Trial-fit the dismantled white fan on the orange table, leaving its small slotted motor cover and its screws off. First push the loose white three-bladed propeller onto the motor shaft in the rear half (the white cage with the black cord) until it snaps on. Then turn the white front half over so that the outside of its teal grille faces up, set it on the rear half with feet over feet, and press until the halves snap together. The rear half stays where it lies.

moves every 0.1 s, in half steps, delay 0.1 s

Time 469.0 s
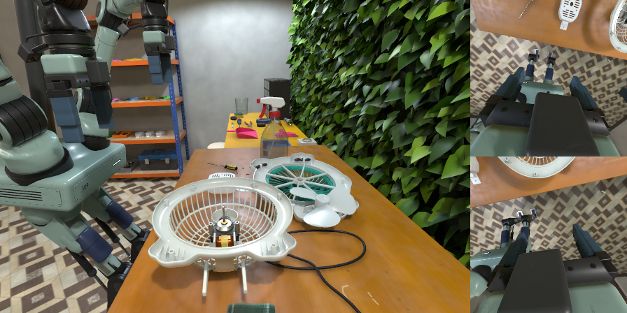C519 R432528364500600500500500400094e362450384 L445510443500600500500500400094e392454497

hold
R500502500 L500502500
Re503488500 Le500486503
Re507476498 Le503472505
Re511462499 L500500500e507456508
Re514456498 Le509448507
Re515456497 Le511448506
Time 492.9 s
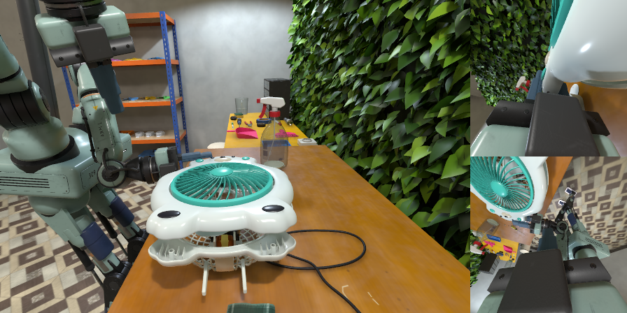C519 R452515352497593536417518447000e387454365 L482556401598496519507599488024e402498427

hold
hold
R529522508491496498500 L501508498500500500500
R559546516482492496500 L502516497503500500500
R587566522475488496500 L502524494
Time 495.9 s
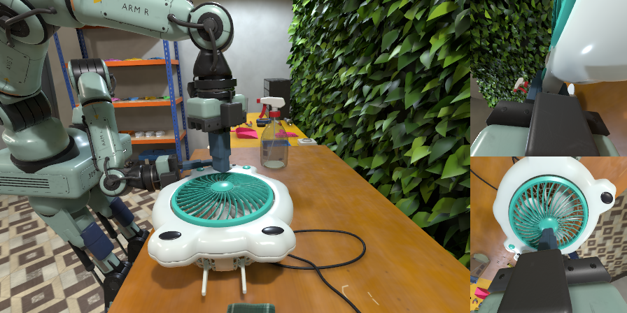C519 R491546361500600500429500430000e417475367 L482561399598495518507599491024e401503426

R486458489 L500504500
R473418476500500500540 L500510500497500500527
R450394456500500500540 L500510500
R430400440500500500540 L498510506
R411422428500500500540 L491510534
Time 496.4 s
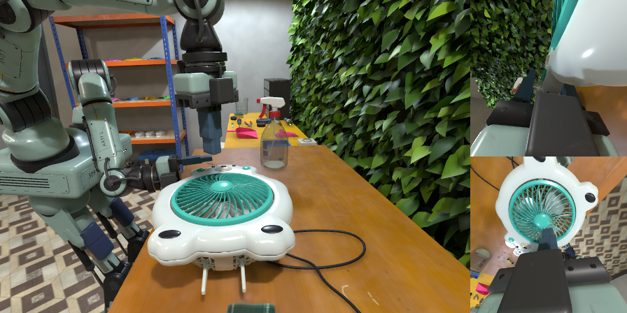C519 R486534357500600500429500430000e413470367 L483562400598495517507599490051e402504426

R399438421500500500540 L484506566500500500518
R394448417500500500540 L483490593
R398454420499500502540 L486468606
R424468441500500503533 L493446609
L497436604
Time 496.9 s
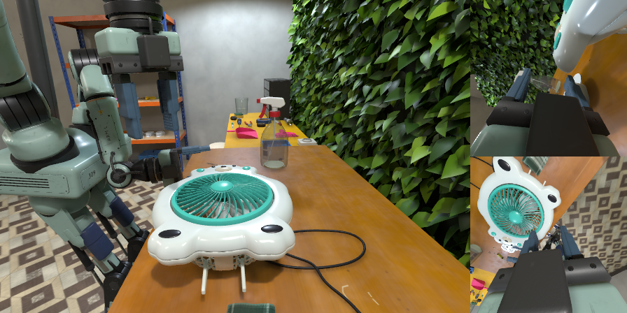C519 R467522341501600499429500430062e397459365 L480560414598495517507599490069e402497428

L498448577
R497498498500500500500 L500470543500498500500
R498500499
hold
hold
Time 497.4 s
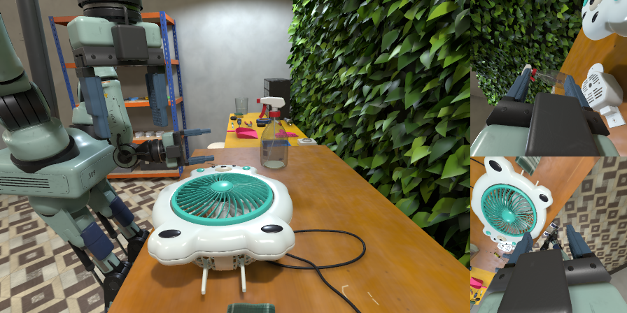C519 R463521339500600500429500430070e393456365 L480552426598495518507599490069e403485433

hold
hold
hold
hold
hold
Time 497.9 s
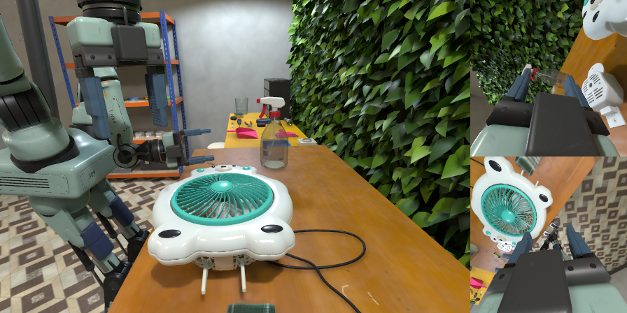C519 R463521339500600500429500430070e393456366 L480552426598495518507599490069e403485433

hold
hold
hold
hold
hold
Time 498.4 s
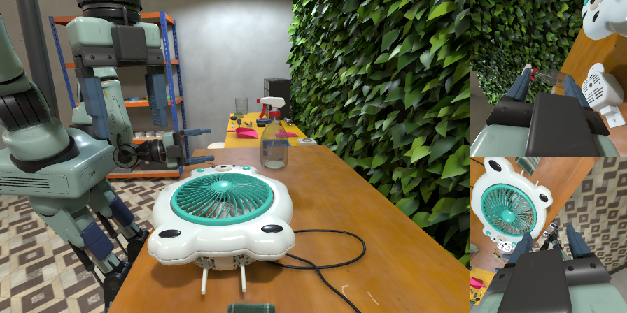C519 R463521339500600500429500430070e393456366 L480552426598495518507599490069e403485433

done
